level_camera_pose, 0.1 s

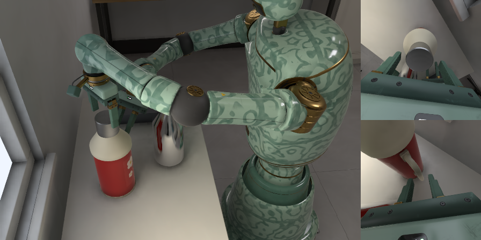R -199 822 900, -35 72 -59, -86 0 50, 36. L -216 656 776, 0 100 -1, -68 1 74, 92. Base. Camera 1688, 0 66 75, 100 0 0
R450706475465572441414500550036 L446664444500600499432501574092 B500500500

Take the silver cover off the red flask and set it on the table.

R448710471 L446670444501600499432501574092
